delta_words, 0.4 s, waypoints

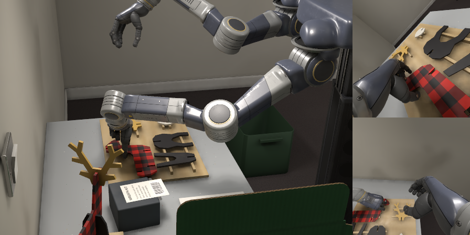R -156 506 1505, 0 88 -47, -99 7 12, 42, tips 15 19 124, 21 75 125, 4 75 125, -12 76 122, -27 78 109. L -149 791 1313, 0 100 0, -1 0 -100, 39, tips 15 -10 124, 15 -84 126, 6 -43 74, -10 -40 66, -21 -39 60. Base. Camera 1662, 1 46 89, 100 -1 0

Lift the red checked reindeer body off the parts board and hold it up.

R open 1t500500500i500500500m500500500r500500500l500500500 L right 1 close 8t500494501i500504500m500500499r500500500l500500500 B500500500
